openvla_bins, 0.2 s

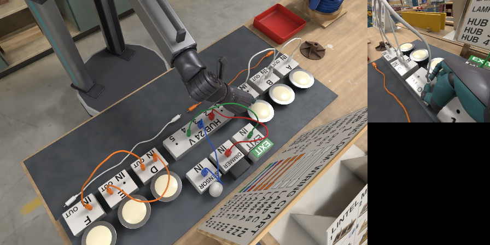R 190 -92 879, 16 -15 98, 89 44 -8, 0, tips 19 34 105, 19 59 103, 7 33 71, -8 28 64, -18 31 57. Base. Camera 769, 1 -49 -87

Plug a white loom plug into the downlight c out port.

128 128 128 128 128 128 21 127 122 128 127 135 130 128 128 132 128 129 133 127 128 130 128 128 128
